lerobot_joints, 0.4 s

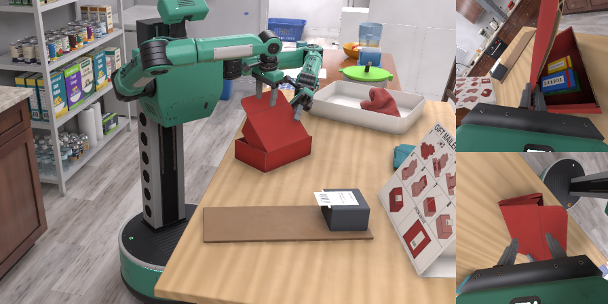R joints 120 12 -98 81 -51 90 -24, 541 50 240, -15 12 -98, -99 -6 14, 59. L joints 94 74 -94 126 100 -25 -67, 547 197 132, 49 -75 -44, -67 -1 -74, 6. Torso joints 526. Base. Camera 1825 -1113 838, -72 56 -42, 61 79 1
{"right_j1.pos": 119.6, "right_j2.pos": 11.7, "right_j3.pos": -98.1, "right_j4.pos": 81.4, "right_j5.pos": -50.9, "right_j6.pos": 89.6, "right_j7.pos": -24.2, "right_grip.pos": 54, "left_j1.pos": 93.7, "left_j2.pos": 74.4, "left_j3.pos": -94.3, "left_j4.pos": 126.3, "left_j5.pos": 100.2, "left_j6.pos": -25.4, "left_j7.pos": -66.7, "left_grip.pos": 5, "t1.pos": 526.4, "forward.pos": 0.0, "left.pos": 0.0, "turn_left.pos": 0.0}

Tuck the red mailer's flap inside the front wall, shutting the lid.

{"right_j1.pos": 120.6, "right_j2.pos": 3.1, "right_j3.pos": -99.8, "right_j4.pos": 75.3, "right_j5.pos": -50.1, "right_j6.pos": 94.7, "right_j7.pos": -22.5, "right_grip.pos": 54, "left_j1.pos": 93.7, "left_j2.pos": 74.4, "left_j3.pos": -94.4, "left_j4.pos": 126.3, "left_j5.pos": 99.9, "left_j6.pos": -25.3, "left_j7.pos": -66.5, "left_grip.pos": 3, "t1.pos": 526.4, "forward.pos": 0.0, "left.pos": 0.3, "turn_left.pos": 0.0}
